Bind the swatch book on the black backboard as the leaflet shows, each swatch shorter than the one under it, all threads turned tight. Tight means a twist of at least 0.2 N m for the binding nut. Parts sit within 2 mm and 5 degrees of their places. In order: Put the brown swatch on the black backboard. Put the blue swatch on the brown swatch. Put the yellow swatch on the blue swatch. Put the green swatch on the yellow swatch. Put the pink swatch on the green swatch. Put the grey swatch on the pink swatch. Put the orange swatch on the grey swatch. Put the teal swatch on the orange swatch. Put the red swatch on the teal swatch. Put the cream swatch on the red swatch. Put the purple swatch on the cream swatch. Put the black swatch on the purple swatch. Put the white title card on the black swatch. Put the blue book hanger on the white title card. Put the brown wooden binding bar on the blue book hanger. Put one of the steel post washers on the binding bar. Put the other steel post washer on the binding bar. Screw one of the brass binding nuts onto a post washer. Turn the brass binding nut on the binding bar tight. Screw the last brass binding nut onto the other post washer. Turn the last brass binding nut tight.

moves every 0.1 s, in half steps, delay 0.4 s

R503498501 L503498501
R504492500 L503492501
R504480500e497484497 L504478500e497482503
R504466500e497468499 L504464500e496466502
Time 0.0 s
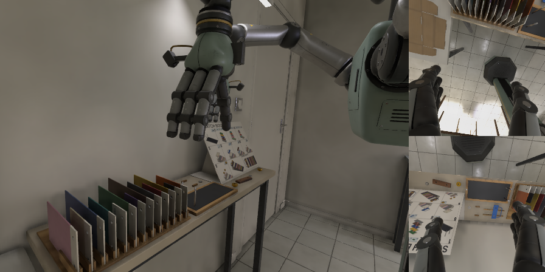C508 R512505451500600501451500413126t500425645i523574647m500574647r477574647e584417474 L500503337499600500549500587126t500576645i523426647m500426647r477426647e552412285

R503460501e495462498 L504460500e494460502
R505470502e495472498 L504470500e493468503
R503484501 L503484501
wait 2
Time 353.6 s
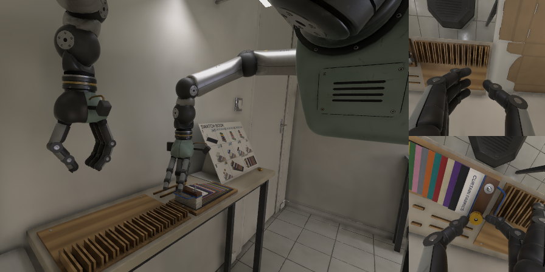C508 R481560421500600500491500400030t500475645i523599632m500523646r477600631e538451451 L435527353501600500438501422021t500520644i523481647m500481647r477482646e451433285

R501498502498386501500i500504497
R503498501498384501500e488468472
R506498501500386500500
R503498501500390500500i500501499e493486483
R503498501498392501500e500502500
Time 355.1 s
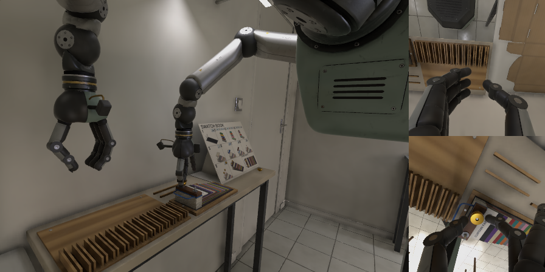C508 R481559421500600500501500600030t500475645i523603629m500523646r477602629e534436441 L435527353501600500438501422021t500520644i523481647m500481647r477482646e451432285

hold
R503500501t500501500m500499500
R503504501t500504500m500496500
R504506502
Rt500504500m500496500
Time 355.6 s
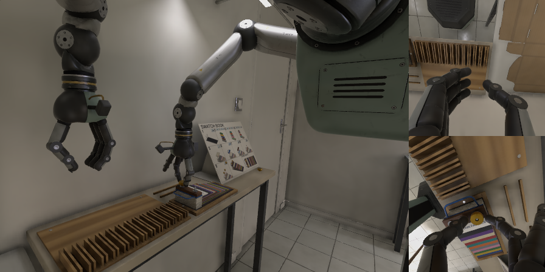C508 R481559421500600500444500583030t500475645i523603629m500523646r477602629e533432437 L435527353501600500438501422021t500520644i523481647m500481647r477482646e451432285

R504500502500502500500t500504500m500496500
R503498501500508500500t500499500m500496500
R503498501500522500500t500505499i500498501m500493498r500499501
R503498501500552500500t500514495i500495505m500480491r500496503
R503498501500578500500t500523490i500494505m500469483r500494505
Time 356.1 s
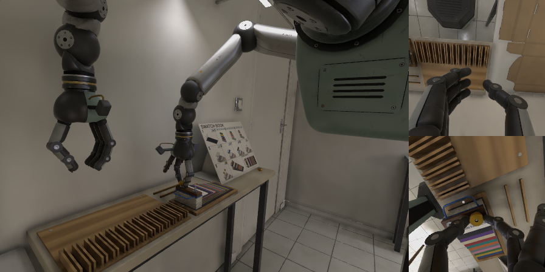C508 R481561422500600500445500583024t500478645i523603629m500520646r477602629e533433437 L435527353501600500438501422021t500520644i523481647m500481647r477482646e451432285

R503498501500588500500t500523489i500494505m500468482r500494505
R503498501500592500500t500524489i500494505m500467483r500494505
R503498501500592500500t500523490i500494505r500494505
R503496501500590500500i500493505r500493505
R503496501500590500500i500493505r500493504
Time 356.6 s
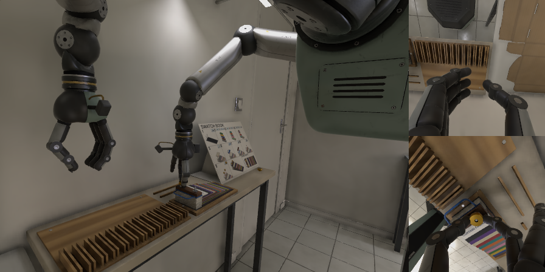C508 R481561422500600500478500598019t500480644i523599632m500517645r477599631e534436440 L435527353501600500438501422021t500520644i523481647m500481647r477482646e451432285

R503498501501590502500i500496503r500493504
R503498501501590502500i500496503r500493504
R503496501500592500500i500498501r500493504
R503496501499590498500i500499500r500493504
R503498501500592500500i500501499r500493503
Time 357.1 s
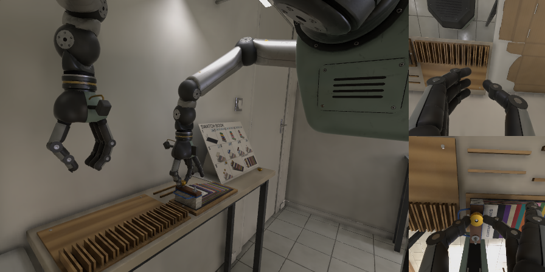C508 R481561422500600500561500580019t500481644i523590639m500517646r477590639e536443447 L435527353501600500438501422021t500520644i523481647m500481647r477482646e451432285

R502498499502592499500
R503496501502590499500
R503498501500590500500
R503498501500590500500
R503496501500592500500
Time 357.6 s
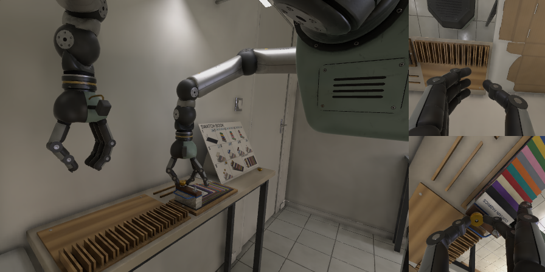C508 R481561422500600500600500505019t500481644i523584643m500517646r477580644e539452452 L435527353501600500438501422021t500520644i523481647m500481647r477482646e451432285

R503498501500590500500
R503496501500592500500
R503496501500590500500
R503498501500592500500
R502498499500590500500
